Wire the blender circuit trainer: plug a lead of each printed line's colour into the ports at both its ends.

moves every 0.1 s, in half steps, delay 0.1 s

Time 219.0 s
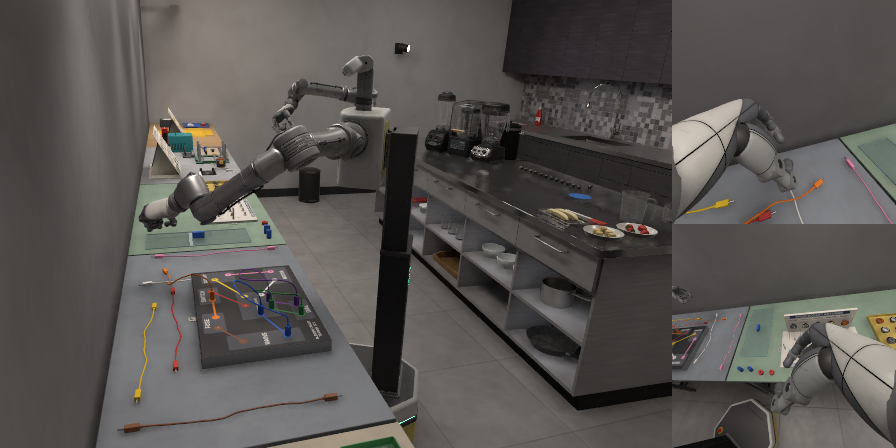C518 R449588848531573439406531489014t516529622i518572624m507547581r489544571e545549891 L369635632483578560596500527015t516472622i518427623m507453580r489457571e480561591

L490562543
L489578549500502500500
L489588549
L489592547
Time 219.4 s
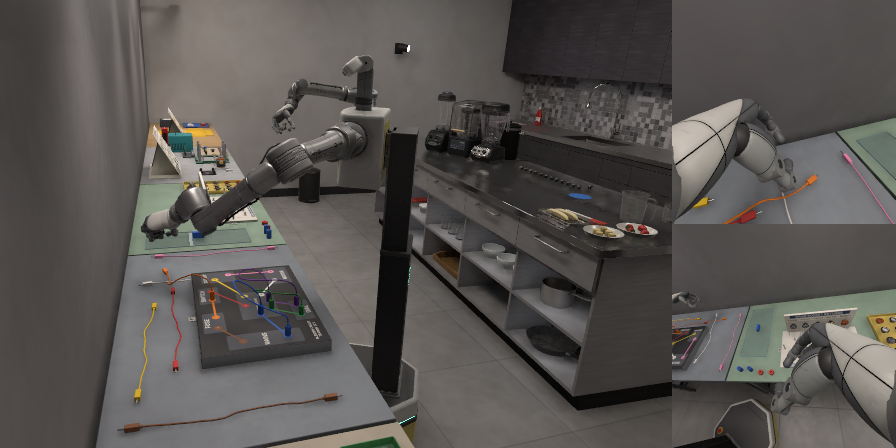C518 R449588848531573439406531489014t516529622i518572624m507547581r489544571e545549891 L367648641484578560597500526015t516472622i518427623m507453580r489457571e475572593

L492594543
L494588535
L497578526498500500500
L499556516
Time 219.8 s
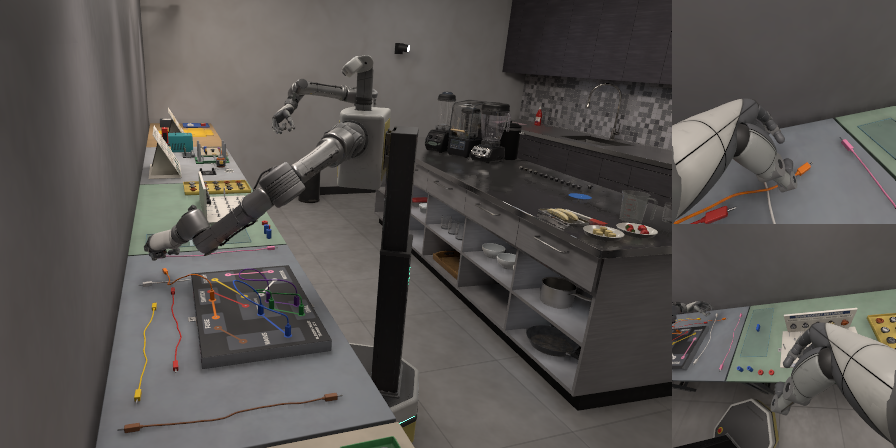C518 R449588848531573439406531489014t516529622i518572624m507547581r489544571e546549891 L364670650484578560597500526015t516472622i518427623m507453580r489457571e470594599

L501538508
L501520504
L502512502
hold
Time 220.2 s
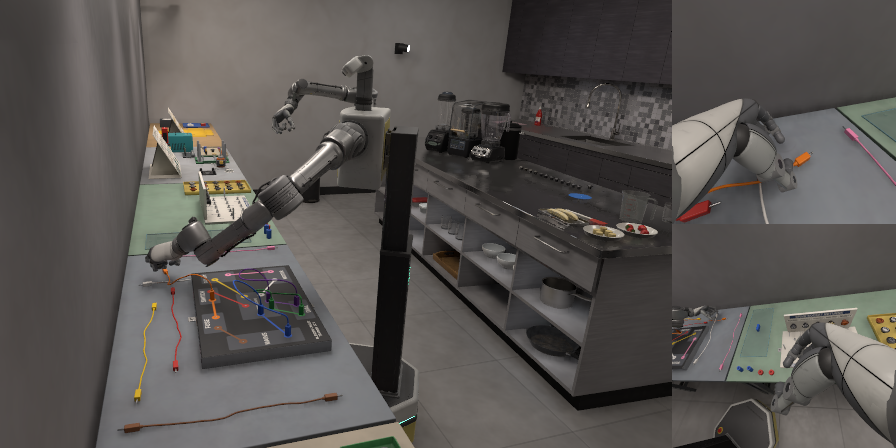C518 R449588848531573439406531489014t516529622i518572624m507547581r489544571e546549891 L364677652485579560597500525015t516472622i518427623m507453580r489457571e469599601

hold
hold
L500500512498498500500
L498504524496496499500
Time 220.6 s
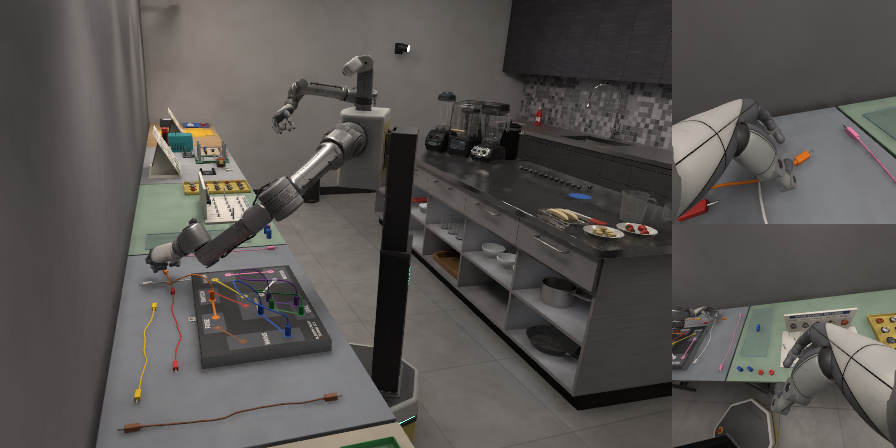C518 R449588848531573439406531489014t516529622i518572624m507547581r489544571e546549891 L364678652484579559597500526015t516472622i518427623m507453580r489457571e469599602

L495510530496496497500
L495518530
L496526524
L499532516
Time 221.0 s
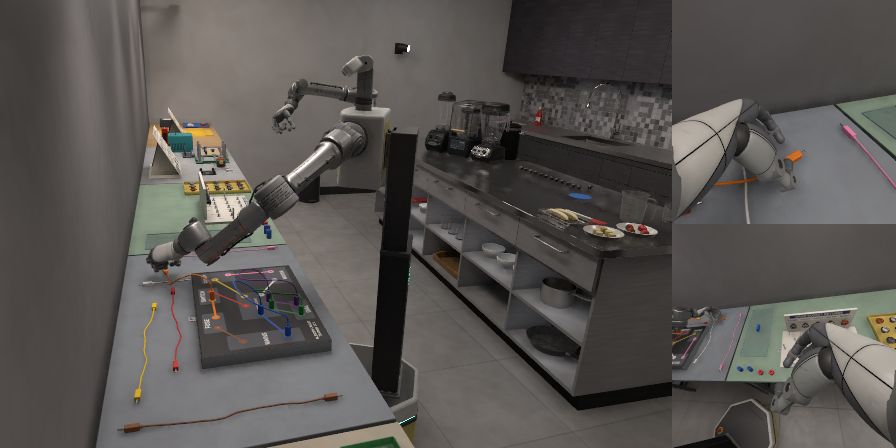C518 R449588848531573439406531489014t516529622i518572624m507547581r489544571e546549891 L363681658484580558596499528015t516472622i518427623m507453580r489457571e466600604

L501530506
L502526502
L502514500
hold
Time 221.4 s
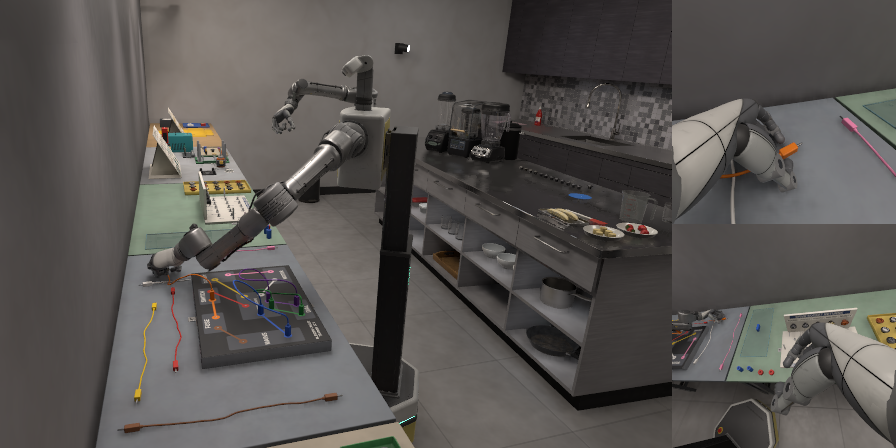C518 R449588848531573439406531489014t516529622i518572624m507547581r489544571e546549891 L362687660484580558596499528015t516472622i518427623m507453580r489457571e465606607

hold
hold
L502502500t500497500i500503500
L502506500t501495500i501504500
Li501504500
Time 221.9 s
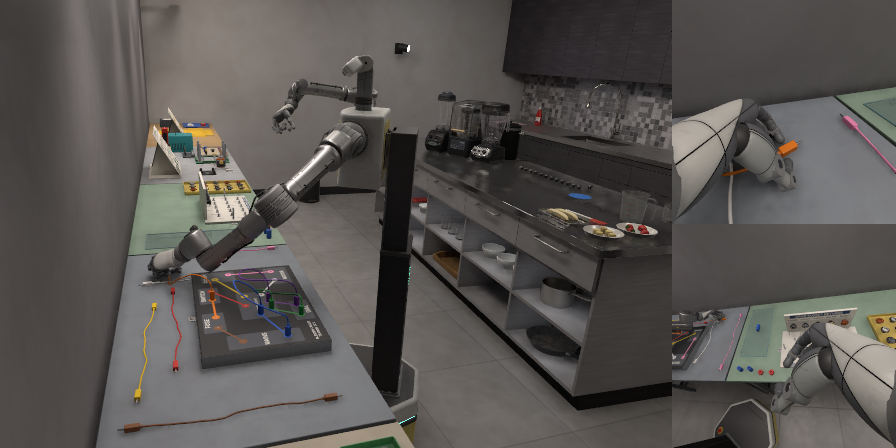C518 R449588848531573439406531489014t516529622i518572624m507547581r489543571e546549891 L362688660484580558596499528014t516471622i518428623m507453580r489457571e465607607

Lt500496501i500504501
Lt501496501i500504501
Li500504501
Lt501496500i501505500
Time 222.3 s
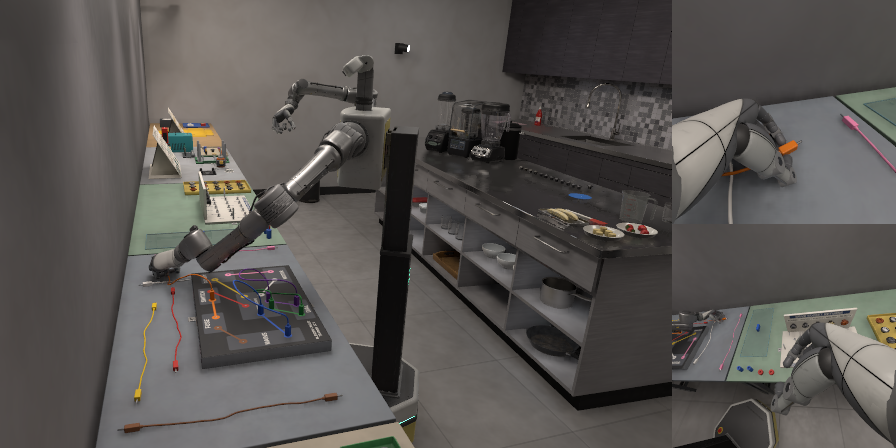C518 R449588849531573439406531489014t516529622i518572624m507547581r489544571e545549891 L362688660484580558596499528006t517466622i518433624m507453580r489457571e465607607

Lt501495500i501505500
Li500502500
Lt501489496i502511494m500500499r500500499
L502506500t502477490i504522486m500500497r500500497
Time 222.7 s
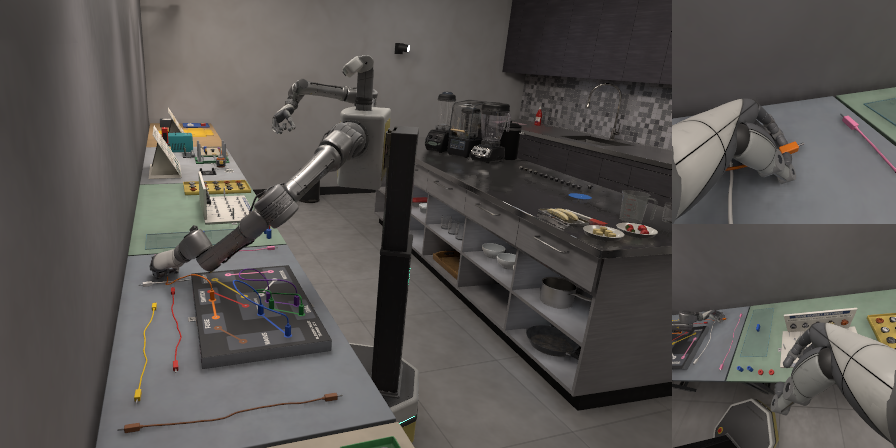C518 R449588848531573439406531489014t516529622i518572624m507547581r489544571e545549891 L362688660484580558596499528001t518463622i519436624m507453580r489457571e465607607

Lt504468483i507531477m500500496
Lt504469484i506529479r500500497
Lt504469484m500500497r500500497
Lt504469484m500500497r500500497
